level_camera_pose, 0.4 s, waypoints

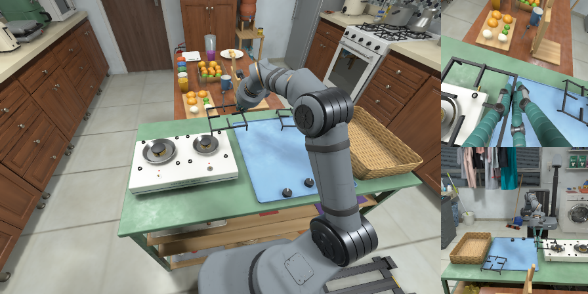R 94 498 707, -10 81 57, 37 -50 78, 13. Base. Head -10 47. Camera 667, 0 73 68, 100 0 0
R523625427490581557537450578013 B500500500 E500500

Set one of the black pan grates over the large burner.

R491622413487582556538452579000
